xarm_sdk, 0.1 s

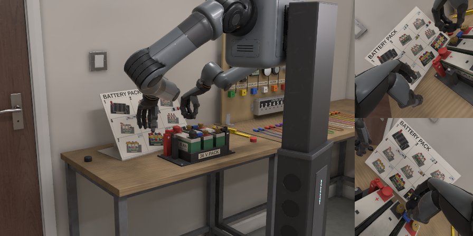R 461 -139 164, 0 -1 -100, 100 0 0, 24, tips 16 25 124, 25 66 125, 6 65 125, -14 58 121. L 480 100 155, 2 0 -100, -87 50 -1, 45, tips 17 -16 124, 26 -77 125, 6 -78 124, -15 -77 121. Base. Camera -563 1270 538, 60 -77 -22, -79 -61 0
right.set_servo_cartesian([460.9, -139.4, 164.3, -179.8, 0.3, 90.0])
right.set_gripper_position(215)
right.move_thumb(16.3, 25.2, 123.7)
right.move_index(25.3, 66.4, 124.9)
right.move_middle(5.6, 65.5, 124.7)
right.move_ring(-13.6, 58.4, 120.6)
left.set_servo_cartesian([480.4, 99.8, 154.7, -179.2, 0.5, -119.9])
left.set_gripper_position(396)
left.move_thumb(16.7, -16.2, 123.8)
left.move_index(26.3, -77.3, 125.1)
left.move_middle(5.6, -77.6, 124.5)
left.move_ring(-15.3, -77.3, 121.2)
base.move(0.0, 0.0, 0.0)

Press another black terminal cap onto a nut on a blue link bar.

right.set_servo_cartesian([456.7, -126.3, 147.4, -179.7, 0.3, 90.0])
right.set_gripper_position(83)
right.move_thumb(17.5, 37.2, 121.0)
right.move_index(24.3, 59.4, 123.0)
right.move_middle(5.6, 61.1, 123.2)
right.move_ring(-14.1, 59.2, 120.7)
left.set_servo_cartesian([480.3, 99.3, 154.8, -179.2, 0.5, -119.9])
left.set_gripper_position(394)
left.move_thumb(16.7, -15.9, 123.8)
left.move_index(26.5, -77.5, 124.6)
left.move_middle(5.6, -78.1, 124.2)
left.move_ring(-14.9, -77.4, 121.2)
